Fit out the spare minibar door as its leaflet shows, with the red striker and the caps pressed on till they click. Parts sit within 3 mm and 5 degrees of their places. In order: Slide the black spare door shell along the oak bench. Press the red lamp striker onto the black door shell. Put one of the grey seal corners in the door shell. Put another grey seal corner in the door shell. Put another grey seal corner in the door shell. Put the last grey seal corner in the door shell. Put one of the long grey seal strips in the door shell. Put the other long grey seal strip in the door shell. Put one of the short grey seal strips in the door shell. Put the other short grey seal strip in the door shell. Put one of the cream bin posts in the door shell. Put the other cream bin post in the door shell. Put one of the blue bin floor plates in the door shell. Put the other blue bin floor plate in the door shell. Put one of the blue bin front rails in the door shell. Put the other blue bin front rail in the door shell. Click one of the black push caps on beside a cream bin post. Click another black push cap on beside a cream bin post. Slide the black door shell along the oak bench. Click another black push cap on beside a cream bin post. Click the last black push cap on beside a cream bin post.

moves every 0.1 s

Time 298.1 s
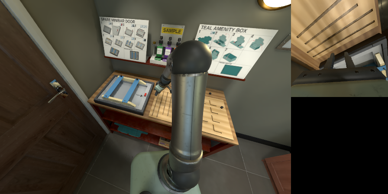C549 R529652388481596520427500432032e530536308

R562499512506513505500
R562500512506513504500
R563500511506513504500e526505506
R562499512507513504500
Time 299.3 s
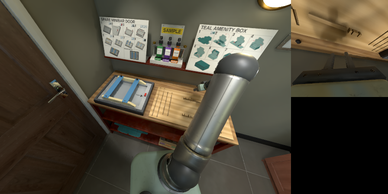C549 R610651398490582556402500483032e570547314

R564504496507512500500e531516500
R562508502506510500500e531523504
R560511509505509500500e531529509
R552513517505507500500e527533513
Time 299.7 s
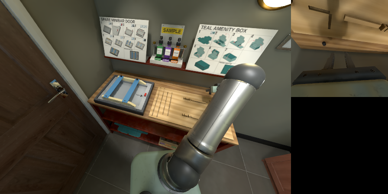C549 R642654399500576565400500501032e584557316

R542515522504505500500e523535515
R529518522
R519518518501502499500
R511514514
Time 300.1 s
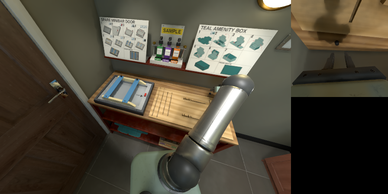C549 R656662408504574568400500506032e592572322

R505508511
R501504506
hold
hold
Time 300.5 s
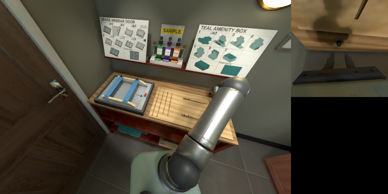C549 R657665411504573568400500506032e593576324

hold
hold
R500510500
R500520501
R500522501
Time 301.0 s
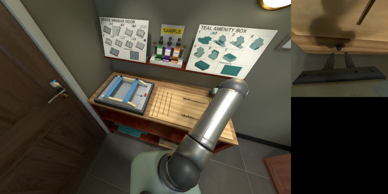C549 R657670411504573568400500506032e594578324

R500518500
R500514499
R500509499500501500491
hold
